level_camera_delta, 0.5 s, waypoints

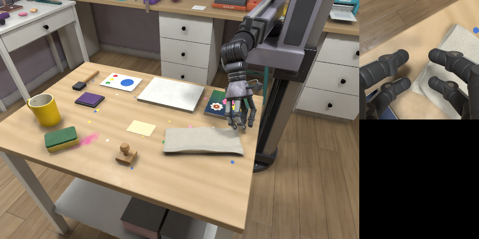R 222 541 595, 14 80 -58, -77 -27 -57, 21, tips 18 -19 146, 18 18 146, -18 19 146, -18 -18 146. Camera 1340, 1 66 75, 100 -1 0

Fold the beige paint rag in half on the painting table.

R482486488499488476514t500492500i500509500m500509500r500491500
